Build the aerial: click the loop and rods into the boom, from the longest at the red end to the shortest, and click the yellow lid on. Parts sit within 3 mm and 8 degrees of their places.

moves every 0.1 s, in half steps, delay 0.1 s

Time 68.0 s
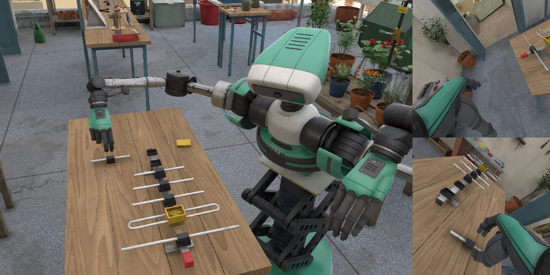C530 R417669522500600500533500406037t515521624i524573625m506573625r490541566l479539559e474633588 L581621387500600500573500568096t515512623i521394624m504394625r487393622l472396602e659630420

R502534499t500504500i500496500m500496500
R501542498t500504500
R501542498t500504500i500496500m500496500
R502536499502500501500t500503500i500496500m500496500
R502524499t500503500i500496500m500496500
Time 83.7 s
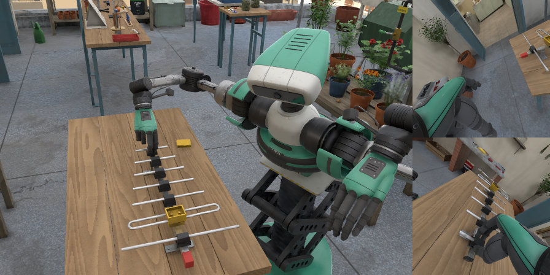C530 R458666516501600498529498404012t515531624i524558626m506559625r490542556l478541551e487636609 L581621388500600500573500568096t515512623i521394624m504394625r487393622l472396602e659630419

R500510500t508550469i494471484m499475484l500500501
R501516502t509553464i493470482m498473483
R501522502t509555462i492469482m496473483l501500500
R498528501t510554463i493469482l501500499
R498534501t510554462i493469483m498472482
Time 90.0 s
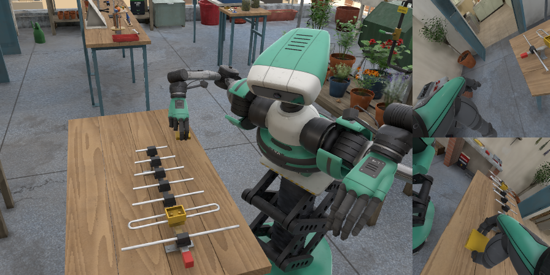C530 R484665538500600501516501401041t515517624i524573625m507573625r490540560l479540554e515638628 L581621388500600500573500568096t515512623i521394624m504394625r487393622l472396602e659630419

R507480367498494499500r500501498l500501498
R507482367498492499500
R507484369498492501500
R507484369498494501500r499501499l500501499
R507482369498494501500e415492374
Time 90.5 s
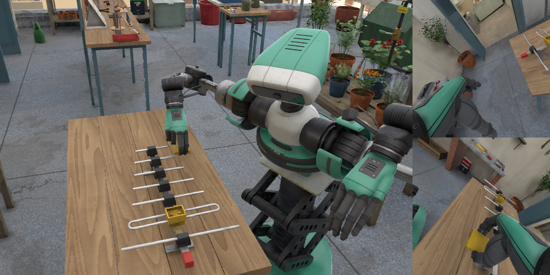C530 R485660504500600501522501403041t515517624i524573625m507573625r490541557l478541551e481635602 L581621388500600500573500568096t515512623i521394624m504394625r487393622l472396602e659630419

R505482370498494501500e434486367
R505482370498494501500r500502499e450486366
R507484369498494501500e465486368
R505486370499494502500e479486367
R503482370499494502500e494484367
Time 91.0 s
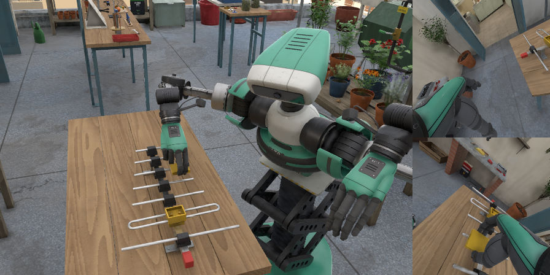C530 R487656468501600501529501404041t515517624i524573625m507573625r490543556l478542551e468631565 L581621388500600500573500568096t515512623i521394624m504394625r487393622l472396602e659630419

R504482372498494501500e508480371
R503484379498496501500
R503488398499498502500
R503492420
R501494450
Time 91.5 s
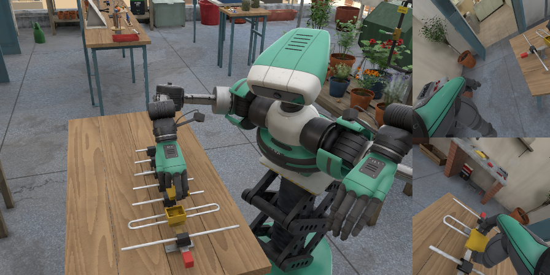C530 R488651437501600502533501406041t515517624i524573625m507573625r490543556l478542551e473627535 L581621387500600500573500568096t515512623i521394624m504394625r487393622l472396602e659630419

R497496476
R495498491
R498500499498500501500
hold
hold
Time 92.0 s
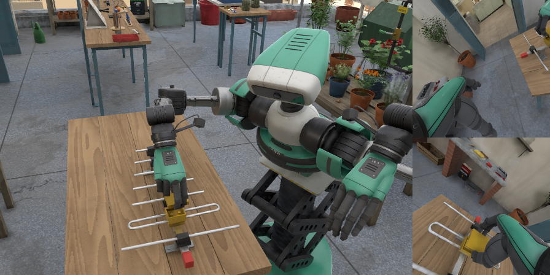C530 R488651432500600501533501405041t515517624i524573625m507573625r490543556l478542551e474627532 L581621388500600500573500568096t515512623i521394624m504394625r487393622l472396602e659630419

hold
hold
hold
hold
R499498502
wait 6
R500508500
R500518500501502502500
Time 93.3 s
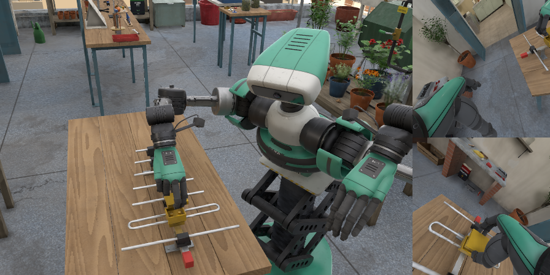C530 R487651432500600500533500405041t515517624i524573625m507573625r490543556l478542551e474627533 L581621387500600500573500568096t515512623i521394624m504394625r487393622l472396602e659630419

R500524500
R500524500499502502500
R498522499
R498518501
R500516500501500502500
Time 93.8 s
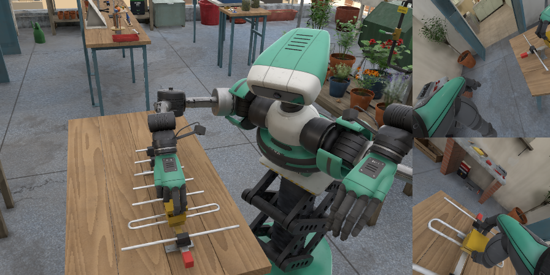C530 R487657432498600500531501405041t515517624i524573625m507573625r490543556l478542551e473630534 L581621387500600500573500568096t515512623i521394624m504394625r487393622l472396602e659630419

R500514500
R500514500
R500514500e499500502
R500512500
R501508502
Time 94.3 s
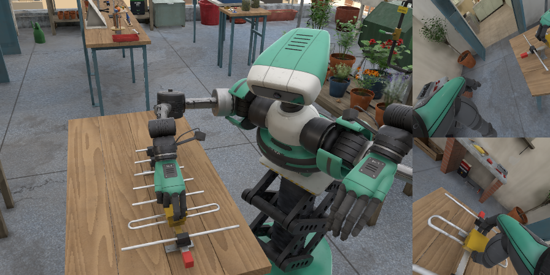C530 R487661432498600501531501405041t515517624i524573625m507573625r490543556l478542551e473631534 L581621387500600500573500568096t515512623i521394624m504394625r487393622l472396602e659630419

hold
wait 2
R500506500t504537488i498482495m499482493r500500501l500500501
R500508500t507554474i497472491m498472488
R500514500t508558469i497470489m498470486
R500520500t509559468i497469488m499469486r500500499
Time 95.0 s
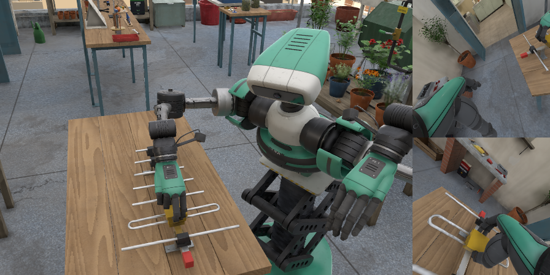C530 R487661432498600500531501405039t514518624i524572625m502572625r490543557l478542552e472631535 L581621388500600500573500568096t515512623i521394624m504394625r487393622l472396602e659630419

R498526501l501500499
R498532499m503470486
R502534499t508559467
R502532501
R501524502
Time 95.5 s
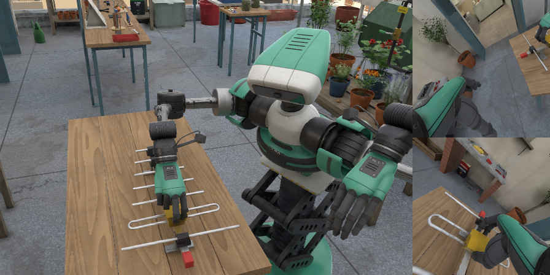C530 R487662432497600499531500405039t513518624i527570624m504572624r490543556l478542551e472632535 L581621388500600500573500568096t515512623i521394624m504394625r487393622l472396602e659630419

R498516501
R498514501
hold
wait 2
R498508501
R498502501
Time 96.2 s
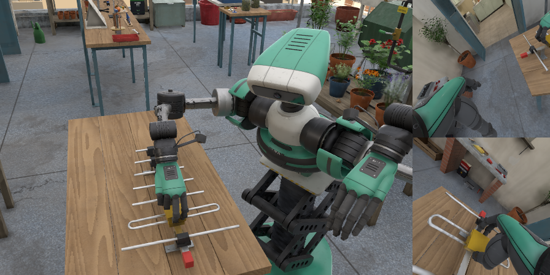C530 R487662432497600500531501405039t513518624i527571625m504572624r490543556l478542551e472632534 L581621388500600500573500568096t515512623i521394624m504394625r487393622l472396602e659630419

R498498501
R498494501
hold
hold
Rt506549480i494477493m501477491
R499498502t502518497i498492499m501492498
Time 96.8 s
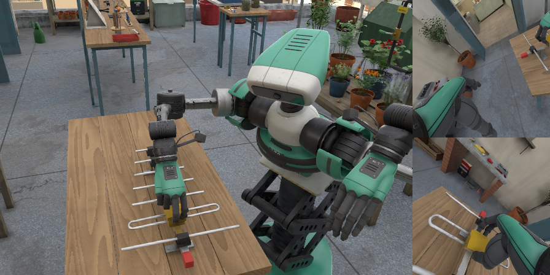C530 R487662432498600501531501405039t513518624i526571625m504572624r490543556l478542551e472632534 L581621387500600500573500568096t515512623i521394624m504394625r487393622l472396602e659630419

Rt500499500i501500500m499500500
Rt500498500i502500500m499501500
Ri501501499
R501496502t500498499i500501499m500501499
R499484502t500495500i500505500m500505500r500499501l500499501
